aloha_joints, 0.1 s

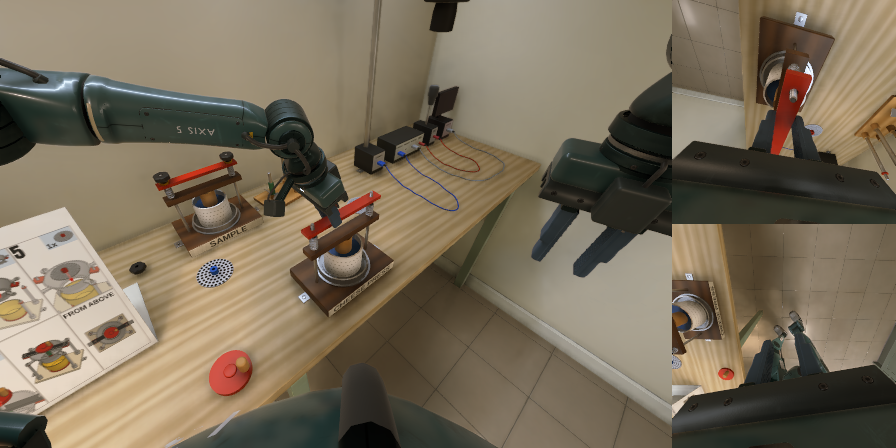R joints 122 62 -96 125 -65 99 -85, 332 -234 318, 0 0 -100, -50 -87 0, 31. L joints 108 29 -111 99 -84 58 25, 508 53 207, 25 -24 -94, 70 71 0, 24. Torso joints 492. Base. Head 5 42. Camera 113 7 547, 74 6 -67, 9 -100 0
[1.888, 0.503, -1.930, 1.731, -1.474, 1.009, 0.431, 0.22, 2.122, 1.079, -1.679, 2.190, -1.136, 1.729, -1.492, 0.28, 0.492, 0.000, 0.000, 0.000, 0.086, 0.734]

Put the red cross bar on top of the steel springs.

[1.881, 0.503, -1.934, 1.733, -1.483, 1.001, 0.435, 0.16, 2.123, 1.079, -1.679, 2.190, -1.136, 1.729, -1.492, 0.28, 0.492, 0.000, 0.000, 0.000, 0.083, 0.734]
